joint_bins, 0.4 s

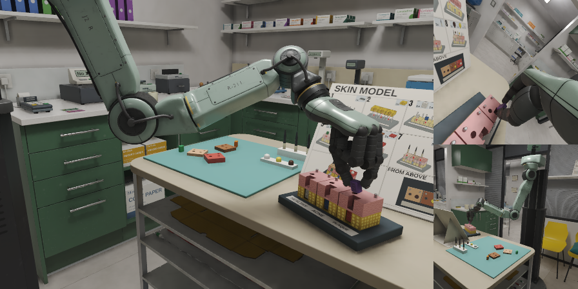R joints 44 13 101 -39 -84 46, 397 -484 118, -7 -19 -98, -13 -97 20, 5, tips 21 39 149, 21 72 150, 8 54 76, -13 51 67. Torso joints 746. Base. Camera -218 -681 347, 71 65 -27, 67 -74 1

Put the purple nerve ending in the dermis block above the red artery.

129 128 126 128 130 129 0 127 128 128 128 128 128 128 128 128 128 128 128 128 128 128 128
